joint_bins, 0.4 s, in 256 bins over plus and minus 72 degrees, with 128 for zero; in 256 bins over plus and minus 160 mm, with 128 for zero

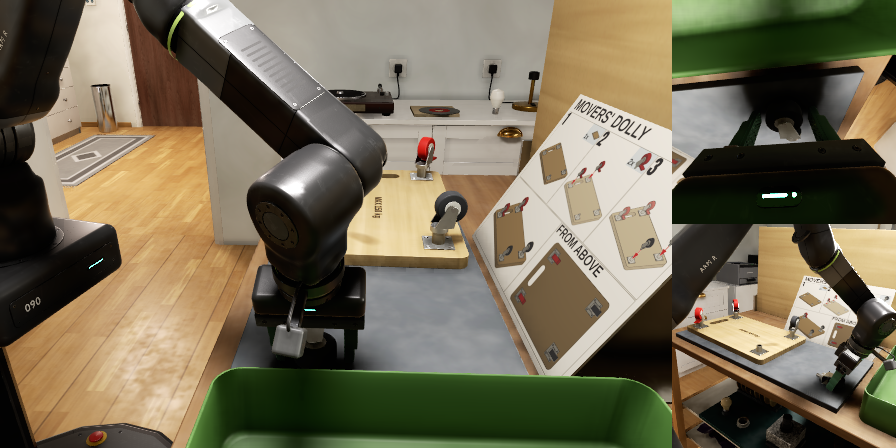R joints 10 56 70 20 64 56, 603 -88 35, -8 33 -94, -97 -22 0, 68. Torso joints 505. Camera 759 -538 400, -26 88 -40, 96 28 0

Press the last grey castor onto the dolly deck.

128 128 128 128 128 128 83 128
